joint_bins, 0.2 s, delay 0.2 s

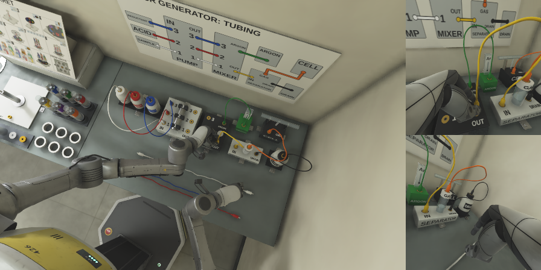R joints 3 33 -45 102 -30 -80 105, 525 -313 87, 30 -10 -95, 65 -70 28, 13, tips 15 30 134, 17 72 136, 7 47 80, -11 43 71. L joints 31 -2 -55 60 -19 -41 106, 662 -147 84, 19 -54 -82, -96 -26 -5, 0, tips 17 -39 134, 17 -61 136, 7 -48 68, -11 -47 60. Torso joints 922. Base. Camera 415 -222 1231, 20 12 -97, 51 -86 0

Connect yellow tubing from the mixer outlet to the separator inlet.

128 128 128 128 128 128 128 33 128 128 128 128 128 128 128 128 128 128 128 128 128 128 125 125 124 130 133 0 128 128 128 128 128 128 128 128 128 128 128 128 128 128 128 128
